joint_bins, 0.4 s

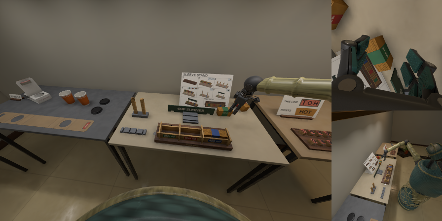R joints 129 56 39 102 94 60 -10, 788 -435 933, 27 -7 -96, -73 63 -25, 74. Torso joints 587. Base. Camera 134 6 1444, 75 7 -66, 9 -100 0

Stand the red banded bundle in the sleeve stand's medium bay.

105 117 137 70 164 128 121 168 128 128 128 128
